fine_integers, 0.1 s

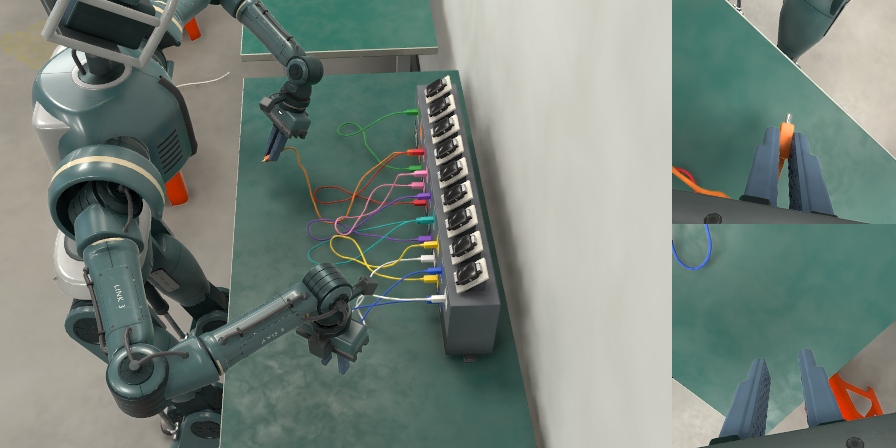R 404 -371 175, 4 6 -100, 83 -56 0, 24. L 281 255 91, -40 -24 -88, -52 86 0, 9. Base. Camera 408 -1256 1427, 0 69 -72, 100 -3 -2
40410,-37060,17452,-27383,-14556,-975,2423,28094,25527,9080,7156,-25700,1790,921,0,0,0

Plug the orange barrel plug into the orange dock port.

40412,-37075,17430,-27383,-14557,-970,2423,29139,25697,11180,8396,-25372,2097,0,10,0,1
